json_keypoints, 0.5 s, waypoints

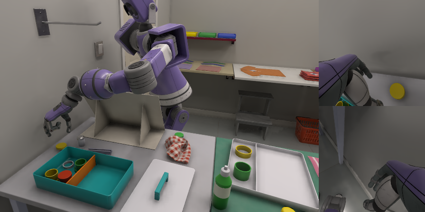R 141 -178 684, -37 15 -92, 84 -36 -40, 30, tips 15 24 124, 21 69 126, 4 69 125, -12 70 122. L 542 173 923, 0 0 -100, -100 2 0, 38, tips 15 -10 124, 15 -83 125, 6 -43 74, -10 -40 66. Base. Camera 536 1051 1388, -44 -81 -40, -88 47 2
{"right": {"points": [185.4, -196.8, 793.6, 119.6, -169.5, 693.9, 161.8, -187.3, 673.7], "thumb": [15.1, 24.3, 124.5], "index": [21.0, 69.3, 125.5], "middle": [4.0, 69.3, 125.2], "ring": [-12.4, 70.3, 121.7]}, "left": {"points": [542.6, 173.4, 1042.8, 513.3, 173.3, 922.9, 571.7, 172.3, 922.8], "thumb": [15.3, -10.0, 124.2], "index": [15.4, -83.3, 125.2], "middle": [6.1, -43.4, 74.0], "ring": [-9.9, -40.2, 66.5]}, "base": [0.0, 0.0, 0.000]}

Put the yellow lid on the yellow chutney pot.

{"right": {"points": [185.3, -196.8, 793.5, 119.5, -169.4, 693.8, 161.7, -187.2, 673.6], "thumb": [15.1, 24.1, 124.5], "index": [21.0, 69.0, 125.6], "middle": [4.1, 68.8, 125.4], "ring": [-12.5, 70.6, 121.8]}, "left": {"points": [541.9, 136.5, 998.1, 512.6, 136.9, 878.1, 570.9, 135.3, 878.1], "thumb": [15.4, -10.0, 124.3], "index": [15.4, -83.2, 125.1], "middle": [6.2, -43.4, 74.4], "ring": [-9.9, -40.2, 66.6]}, "base": [-0.1, 0.0, 0.000]}
